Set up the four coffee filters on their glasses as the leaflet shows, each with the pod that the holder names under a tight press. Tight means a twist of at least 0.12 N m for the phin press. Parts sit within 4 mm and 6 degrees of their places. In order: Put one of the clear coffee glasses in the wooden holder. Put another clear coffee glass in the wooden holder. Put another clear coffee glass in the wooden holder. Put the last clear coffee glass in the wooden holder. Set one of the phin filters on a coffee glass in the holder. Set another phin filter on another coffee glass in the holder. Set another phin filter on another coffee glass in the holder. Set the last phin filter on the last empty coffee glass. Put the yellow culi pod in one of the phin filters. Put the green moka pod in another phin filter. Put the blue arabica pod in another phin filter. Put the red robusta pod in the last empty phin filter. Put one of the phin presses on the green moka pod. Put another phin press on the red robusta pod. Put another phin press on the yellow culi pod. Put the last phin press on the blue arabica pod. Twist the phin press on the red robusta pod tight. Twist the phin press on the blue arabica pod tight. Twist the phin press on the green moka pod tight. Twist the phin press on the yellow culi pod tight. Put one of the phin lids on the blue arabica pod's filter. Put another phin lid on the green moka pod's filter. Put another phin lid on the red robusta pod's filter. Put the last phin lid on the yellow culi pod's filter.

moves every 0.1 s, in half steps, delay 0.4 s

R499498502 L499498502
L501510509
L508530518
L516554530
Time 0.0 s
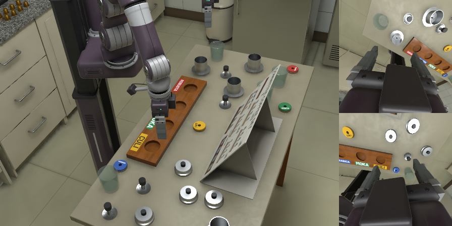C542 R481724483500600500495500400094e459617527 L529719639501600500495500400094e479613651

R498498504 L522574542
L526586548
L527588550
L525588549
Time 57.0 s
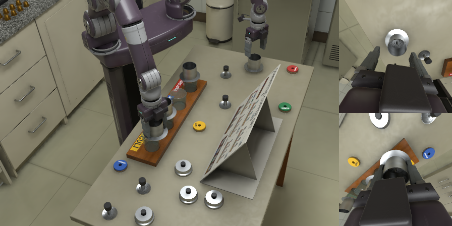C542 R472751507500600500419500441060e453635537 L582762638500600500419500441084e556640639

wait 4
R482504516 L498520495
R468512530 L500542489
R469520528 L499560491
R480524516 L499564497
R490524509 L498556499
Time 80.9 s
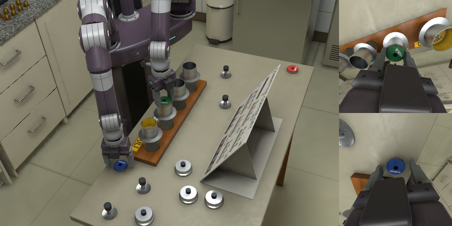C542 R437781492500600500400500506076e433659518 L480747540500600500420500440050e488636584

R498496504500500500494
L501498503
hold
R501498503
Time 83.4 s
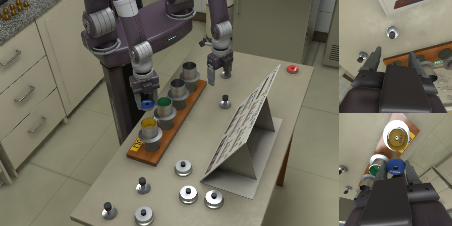C542 R468739532499600499408498461051e449620559 L541752576499600500420499440076e528631600

R566504590503482499500 L593524558
R554510574503488497500 L591526557
R538516555503494497500 L591526557
R520512530 L592524555
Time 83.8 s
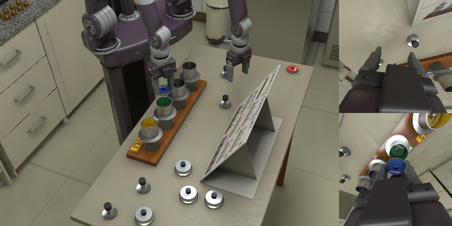C542 R484738552499600499415499447051e457620570 L560758588499600499420499441076e542636607

L592524555
L591524557
R497500501500500500500 L591524557
L591524557
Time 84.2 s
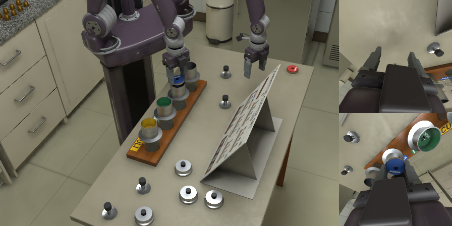C542 R494741566499600500419499441051e463622575 L580763600499600499420499441076e555644615

L593526558
L593526558
L590524555
L574518546
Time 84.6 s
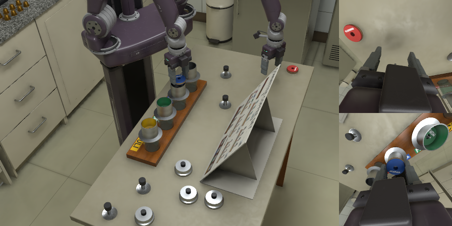C542 R495741566500600500419500441051e463622575 L600769612499600500420499440076e566654624

L554514536
L528508520
hold
L500498500
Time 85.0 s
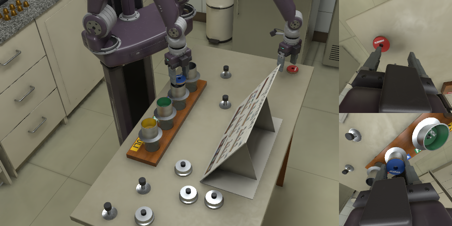C542 R495741566500600500419500441051e463622575 L620774624499600500420499440076e573667632

hold
hold
hold
hold
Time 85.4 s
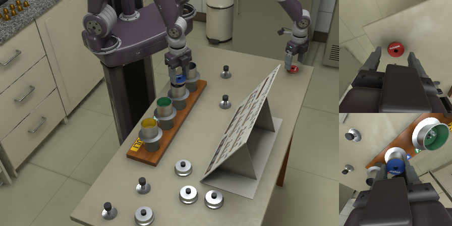C542 R495741566500600500419500441051e463622575 L625776627500600500420500440076e575670633

R496498498
R494498498 L496496498
hold
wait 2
R490504509 L496510500
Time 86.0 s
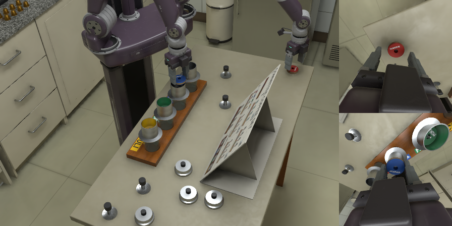C542 R495741566500600500419500441051e463622575 L626776627500600500420500440076e575670633

R484510517 L494522500
R486516514 L494526500
R491518507 L497522501
R495516502 L497512501
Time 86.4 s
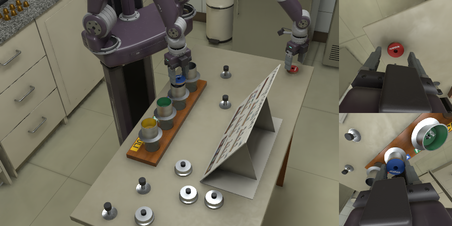C542 R494741567500600500419500441051e463622575 L625777627500600500420500440076e575671633

R497514501
R497508501
L496498500
L497498501500500500470
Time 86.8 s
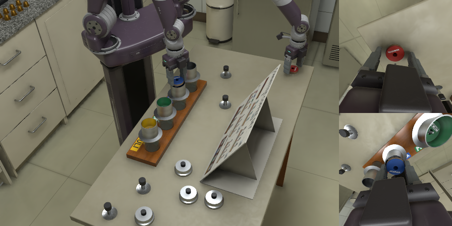C542 R492745569499600500419500441051e465624576 L625782627500600500420500440076e575675633

L498498499
hold
hold
R497504501501498498519
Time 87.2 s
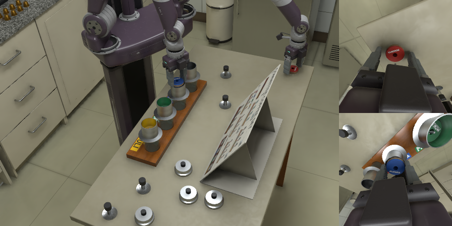C542 R493746569499600500419499441051e466625576 L625782627500600500420500440062e575675633

L497496501500500500493
R498502499500500500500 L497496501500500500504
hold
hold
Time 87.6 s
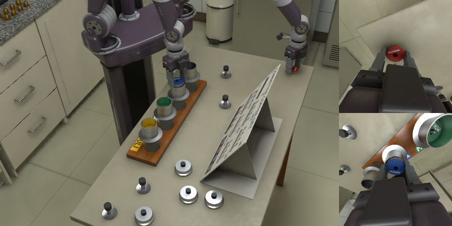C542 R493746569500600500420500441062e466625576 L625782627500600500420500440051e575675633

hold
R494484500 L494486498
R492462499 L489466495
R476448486500500500478 L470448488
R447448467 L442440474
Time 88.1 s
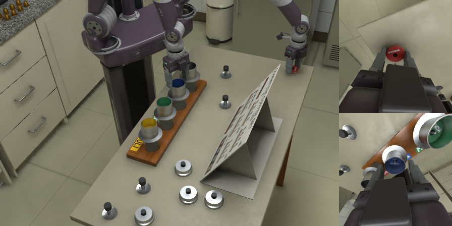C542 R493747569500600500420500441070e466625576 L625782627500600500420500440051e575675633

R423468451 L418442462
R411496443500500500500 L408448455
R408518440 L406456455
R409528438 L406462455
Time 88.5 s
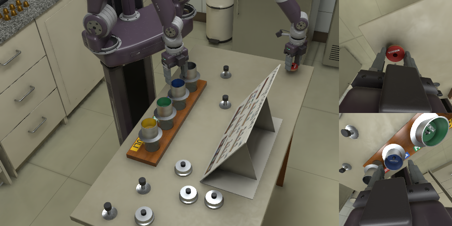C542 R489739566500600500420500440047e457618575 L621774625501600500420501440051e572663631

R412532435 L404464454
R416534431 L404462454
R421534424 L404462454
R426534417 L403464453
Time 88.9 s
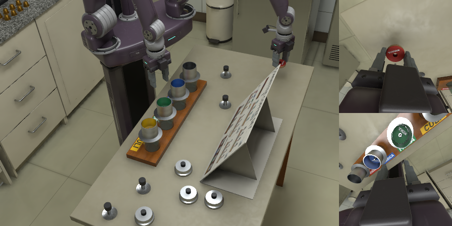C542 R471739554501600501420501440048e448617568 L602764616501600500420501440051e562647625

R435534410497500501500 L404464454
R443534407 L406462455
R449534403 L404464456
R455534401 L404464456
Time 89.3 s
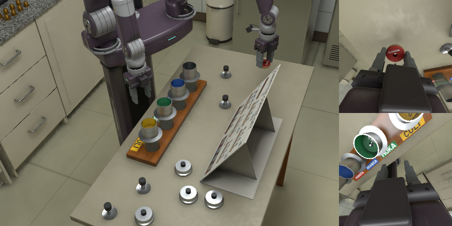C542 R454746539501600501420501440048e442623553 L583756606501600500420501440051e550636618

R459536401 L406464455
R459538401 L408464455
R466540414 L417468461
R476540438 L434474471
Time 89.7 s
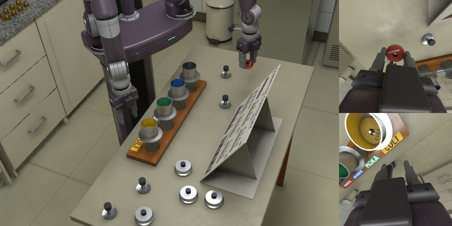C542 R443753519501600501420501440048e435631538 L562749596501600500420501440051e536627613

R485530463 L458484482
L483492493
hold
hold
